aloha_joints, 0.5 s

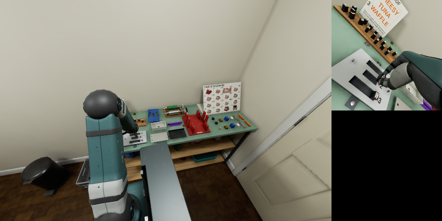R joints 97 33 124 -13 -5, 7 -501 67, -5 0 -100, -6 -100 0, 4, tips 16 33 125, 16 60 126, 7 44 70. Torso joints 637. Base. Head -105 41. Camera -82 91 797, -20 -73 -66, -97 26 0
[1.699, 0.571, 2.159, -0.235, -0.088, 0.05, 0.016, 0.033, 0.125, 0.016, 0.060, 0.126, 0.007, 0.044, 0.070, 0.637, 0.000, 0.000, 0.000, -1.834, 0.721]

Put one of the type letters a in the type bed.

[1.705, 0.562, 2.156, -0.134, -0.087, 0.00, 0.016, 0.037, 0.124, 0.017, 0.055, 0.125, 0.007, 0.044, 0.070, 0.637, 0.000, 0.000, 0.000, -1.834, 0.721]
